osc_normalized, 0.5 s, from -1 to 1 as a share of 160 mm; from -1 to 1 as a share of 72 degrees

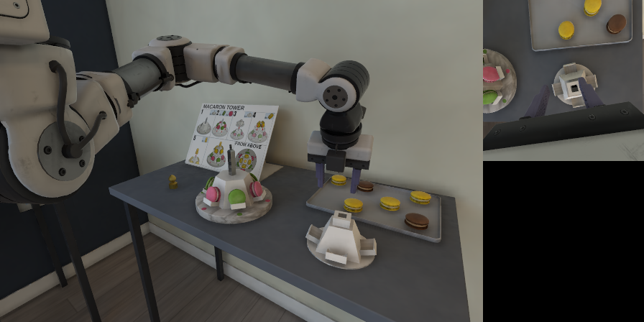R 627 -305 997, 39 -2 -92, -10 -99 -3, 56. Base. Camera 104 -311 1225, 87 38 -32, 39 -92 -5

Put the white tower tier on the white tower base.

[-0.109, -0.104, -0.151, -0.013, -0.029, 0.011, -0.01, 0.000, 0.000, 0.000]
